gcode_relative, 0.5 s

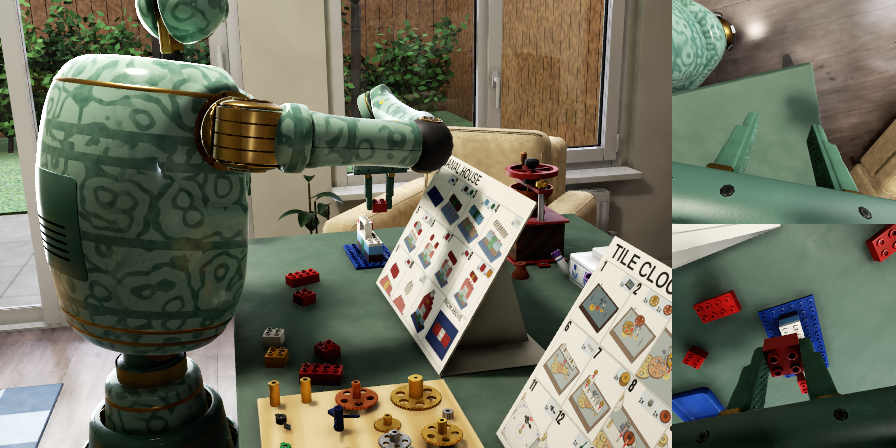R 533 -37 146, 6 10 -99, -83 56 1, 31. L 418 323 130, -1 1 -100, 84 54 0, 48. Base. Camera -540 -1223 560, 60 75 -27, 77 -63 -4

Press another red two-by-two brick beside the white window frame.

T1 G91 G1 X7.1 Y25.4 Z-23.6 A0.0 B0.0 C3.6 S20.8
